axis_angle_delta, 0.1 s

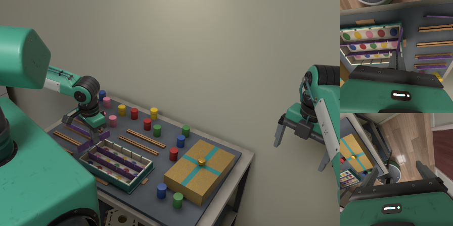R 647 -301 315, 0 0 -100, 0 -100 0, 110. L 439 310 101, 5 -1 -100, 4 100 -1, 2. Base. Camera -39 -472 858, 61 55 -58, 70 -72 5

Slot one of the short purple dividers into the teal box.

right position: 0.0 0.0 0.0
left position: 0.2 -1.8 -0.3; rotation: 0.00 0.01 1.00 9.0; gripper: 0.0
base: 0.0 0.0 0.0
